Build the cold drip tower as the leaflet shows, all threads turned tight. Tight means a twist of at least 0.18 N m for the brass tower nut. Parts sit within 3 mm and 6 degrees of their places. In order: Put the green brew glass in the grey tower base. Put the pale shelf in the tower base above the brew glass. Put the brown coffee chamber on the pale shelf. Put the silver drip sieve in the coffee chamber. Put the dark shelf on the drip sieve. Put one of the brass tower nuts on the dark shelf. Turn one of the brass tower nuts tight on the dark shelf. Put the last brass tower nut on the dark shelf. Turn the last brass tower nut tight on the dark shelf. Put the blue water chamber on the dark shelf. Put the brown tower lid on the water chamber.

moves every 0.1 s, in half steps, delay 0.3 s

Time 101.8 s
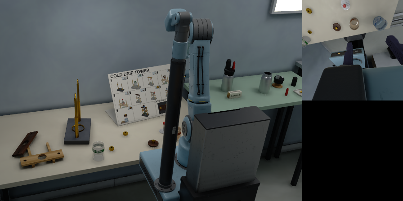C529 R543712673499600500594501535072e554612609

hold
B500501504
B500503515
B500506529
B500509543
B500511554
B501513564
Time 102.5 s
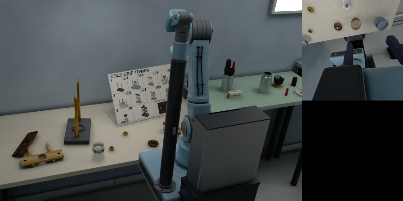C529 R539712672499600500593501537072e553612608

B502514569
B503514572
B503514570
B503513567
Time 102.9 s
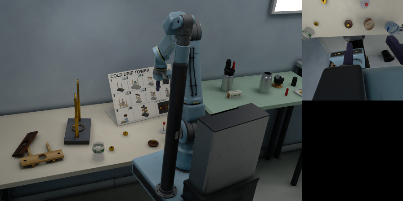C529 R512712663499600500583501555072e537612603

B504511560
B504509551
B503507539
B502504524
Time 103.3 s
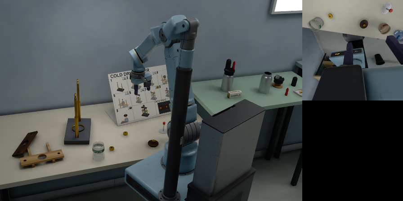C529 R490712650500600500572500570072e527612597

B501501511
hold
hold
hold
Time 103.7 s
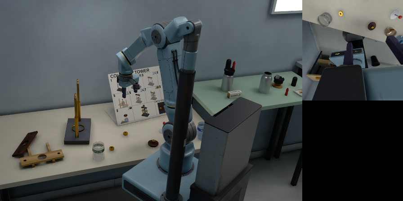C529 R478712642500600500564500577072e519612592

hold
hold
R497502495498494500500
R494506489497486503500
R488514480495476507500
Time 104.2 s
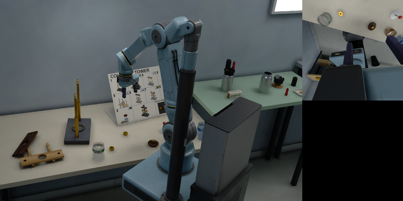C529 R478712642499600500564501577072e519612592

R480518472492464510500
R474522463490454512500
R471526459491448514500
R470528457492444518500
